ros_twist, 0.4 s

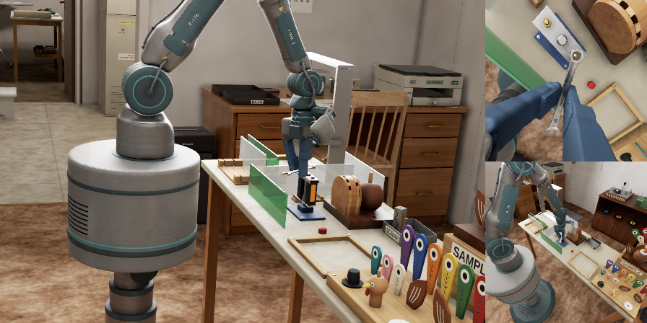R 415 -204 147, 0 -8 -100, 17 -98 8, 9. Base. Camera -861 -1468 658, 62 74 -26, 78 -63 7

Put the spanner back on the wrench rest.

twist: {linear: {x: 0.047, y: 0.042, z: 0.021}, angular: {x: 0.00, y: 0.01, z: 1.28}}
gripper: {position: 0.000}
cmd_vel: {linear: {x: 0.000, y: 0.000}, angular: {z: 0.000}}
